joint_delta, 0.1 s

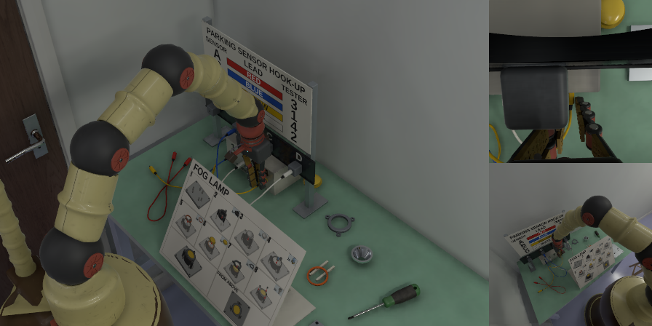R joints -15 36 30 78 -3 31 16, 670 171 59, 9 0 -100, 3 -100 0, 15. Torso joints 280. Camera -228 -933 1496, 44 57 -69, 77 -64 -4

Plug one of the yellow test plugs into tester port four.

R500501500499500500501512
